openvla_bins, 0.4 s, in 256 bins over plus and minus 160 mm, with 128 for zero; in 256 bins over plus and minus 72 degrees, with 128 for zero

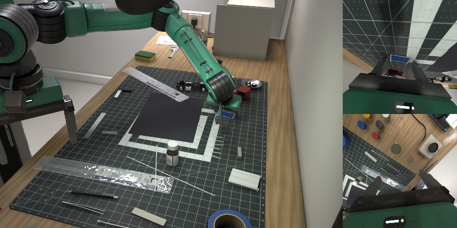R -241 58 555, -2 84 54, -87 25 -42, 110. L 208 -10 1146, 26 38 89, -90 -23 36, 71. Camera 1388, 1 -84 -54

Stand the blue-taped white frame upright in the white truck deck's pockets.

128 128 128 128 128 128 255 128 130 129 128 128 128 165
